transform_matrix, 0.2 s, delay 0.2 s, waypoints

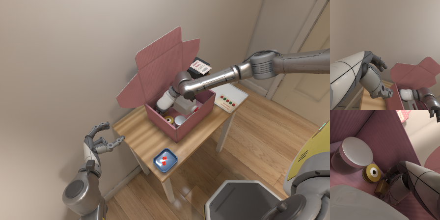R 691 31 27, 34 0 -94, 0 100 0, 40, tips 14 22 134, 26 78 135, 7 78 135, -11 47 60. L 608 320 284, 16 -93 -34, -98 -17 0, 65, tips 12 -10 134, 26 -91 136, 7 -91 135, -11 -43 71. Base. Camera 201 370 860, 48 -35 -81, -68 -73 -9
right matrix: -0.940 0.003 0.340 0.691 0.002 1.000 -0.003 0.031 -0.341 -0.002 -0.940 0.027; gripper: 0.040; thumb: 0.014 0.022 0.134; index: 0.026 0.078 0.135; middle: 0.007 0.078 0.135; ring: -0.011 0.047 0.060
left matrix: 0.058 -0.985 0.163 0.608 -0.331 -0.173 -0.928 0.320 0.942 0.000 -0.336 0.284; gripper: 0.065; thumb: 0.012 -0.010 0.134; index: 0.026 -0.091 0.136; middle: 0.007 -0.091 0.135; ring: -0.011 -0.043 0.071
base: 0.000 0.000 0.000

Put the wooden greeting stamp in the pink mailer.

right matrix: -0.940 0.003 0.340 0.691 0.002 1.000 -0.004 0.031 -0.341 -0.003 -0.940 0.027; gripper: 0.042; thumb: 0.014 0.020 0.134; index: 0.026 0.079 0.135; middle: 0.007 0.079 0.135
left matrix: 0.058 -0.985 0.163 0.608 -0.332 -0.173 -0.927 0.320 0.942 0.000 -0.337 0.284; thumb: 0.012 -0.011 0.134; index: 0.026 -0.092 0.136; middle: 0.007 -0.092 0.135
base: 0.000 0.001 -0.001
